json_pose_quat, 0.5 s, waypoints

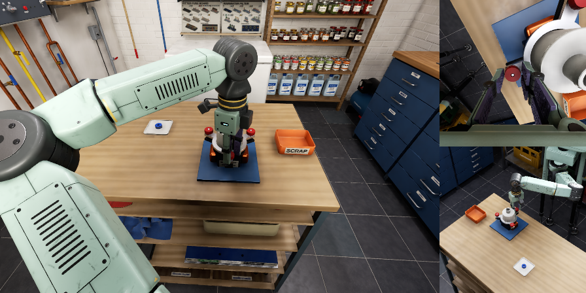R 627 -128 109, 0 0 -100, 81 -59 0, 32. Base. Camera 239 -17 475, 75 -16 -65, -21 -98 0
{"arm": {"position": [0.627, -0.128, 0.109], "rotation": [0.001, 0.892, 0.453, -0.001], "gripper": 0.032}, "base": [0.000, 0.000, 0.000]}

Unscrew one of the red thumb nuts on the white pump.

{"arm": {"position": [0.628, -0.127, 0.108], "rotation": [0.003, 0.991, -0.130, 0.002]}}
